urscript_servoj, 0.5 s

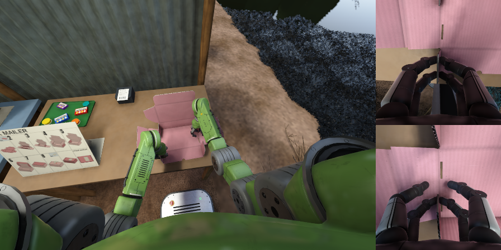R joints -7 7 32 54 138 122 53, 510 -140 23, -10 -1 -99, -4 100 0, 35, tips 18 -25 147, 18 26 147, -18 7 144, -18 -7 144. L joints -17 -50 77 68 143 107 -104, 380 114 65, 11 1 -99, 4 -100 0, 0, tips 18 7 146, 18 -7 146, -18 -6 147, -18 8 147. Torso joints 765. Base. Camera 99 -9 817, 52 -7 -85, -14 -99 0
servoj([-0.1294, 0.1145, 0.5655, 0.9365, 2.4119, 2.1321, 0.9211]) # right
rq_move(184) # right
set_thumb([0.018, -0.025, 0.147]) # right
set_index([0.018, 0.026, 0.147]) # right
set_middle([-0.018, 0.007, 0.144]) # right
set_ring([-0.018, -0.007, 0.144]) # right
servoj([-0.3045, -0.8760, 1.3353, 1.1871, 2.5045, 1.8746, -1.8229]) # left
rq_move(255) # left
set_thumb([0.018, 0.007, 0.146]) # left
set_index([0.018, -0.007, 0.146]) # left
set_middle([-0.018, -0.006, 0.147]) # left
set_ring([-0.018, 0.008, 0.147]) # left
set_torso([0.765])
set_base([0.000, 0.000, 0.0000])

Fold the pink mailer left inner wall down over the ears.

servoj([-0.1286, 0.1207, 0.5587, 0.9299, 2.4161, 2.1272, 0.9235]) # right
rq_move(183) # right
set_thumb([0.018, -0.026, 0.147]) # right
set_middle([-0.018, -0.005, 0.138]) # right
set_ring([-0.018, 0.006, 0.138]) # right
servoj([-0.2071, -0.4420, 1.3772, 0.6484, 2.3748, 2.2763, -2.1414]) # left
set_thumb([0.018, -0.016, 0.132]) # left
set_index([0.018, 0.027, 0.123]) # left
set_middle([-0.018, 0.029, 0.122]) # left
set_ring([-0.018, -0.027, 0.124]) # left
